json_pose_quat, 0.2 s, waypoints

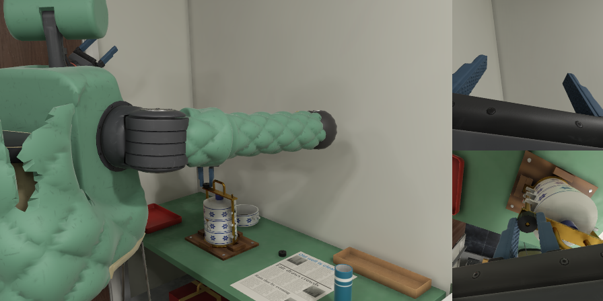R 751 33 217, 0 0 -100, 23 -97 0, 26. L 654 376 732, 71 -36 60, -20 -93 -32, 110. Camera -752 -838 819, 85 45 -27, 45 -89 -3
{"right": {"position": [0.751, 0.033, 0.217], "rotation": [0.000, -0.993, -0.114, 0.000], "gripper": 0.026}, "left": {"position": [0.654, 0.376, 0.732], "rotation": [0.026, 0.403, -0.191, 0.895], "gripper": 0.110}}

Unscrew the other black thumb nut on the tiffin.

{"right": {"position": [0.751, 0.032, 0.217], "rotation": [0.000, -0.941, -0.339, 0.000], "gripper": 0.000}, "left": {"position": [0.655, 0.376, 0.732], "rotation": [0.026, 0.403, -0.191, 0.894]}}
